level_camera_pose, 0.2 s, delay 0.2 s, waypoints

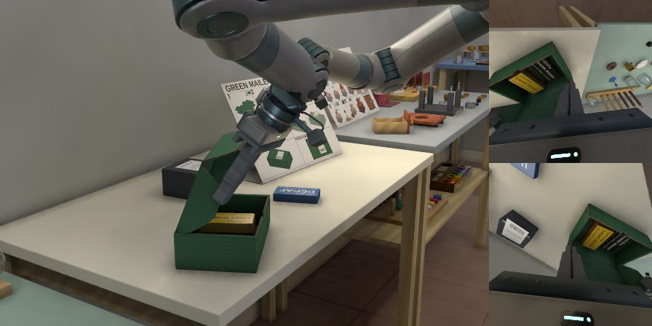R -9 342 1254, -55 83 2, 13 11 -99, 2. L -44 343 1003, -53 84 13, -40 -11 -91, 2. Base. Camera 1278, 0 27 96, 100 2 0
R498586564445583502513511401002 L489586501447584513460489409002 B500500500

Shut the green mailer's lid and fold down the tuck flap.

R496589559437577513478499402000 L485589506437577512481500402000
